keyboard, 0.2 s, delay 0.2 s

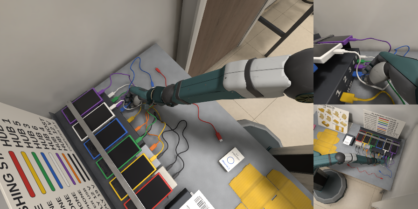R -162 683 219, -59 70 -40, -51 6 86, 0, tips 12 41 124, 16 58 126, 7 43 71. Base. Camera 719, -5 95 31, 100 5 0

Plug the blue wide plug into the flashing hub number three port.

> a1 r1 s2 B 0 0 0.1
